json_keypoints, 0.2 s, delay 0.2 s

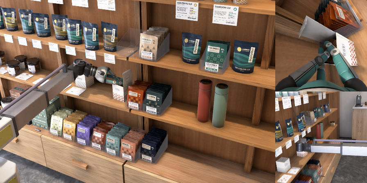R 158 957 112, 86 40 -31, -28 -13 -95, 24, tips 0 25 137, 13 12 155, -16 8 156. Camera 1046 -438 955, -43 76 -49, 88 48 -3
{"arm": {"points": [54.2, 909.2, 149.5, 164.0, 959.7, 133.3, 151.8, 953.9, 91.5], "thumb": [0.0, 24.8, 137.4], "index": [12.8, 11.8, 155.4], "middle": [-15.6, 8.3, 155.7]}}

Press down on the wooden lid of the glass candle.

{"arm": {"points": [56.8, 911.2, 146.5, 168.0, 962.2, 134.5, 153.1, 955.2, 84.0], "thumb": [0.0, 38.6, 125.2], "index": [13.0, 12.5, 155.8], "middle": [-15.7, 8.2, 155.5]}}
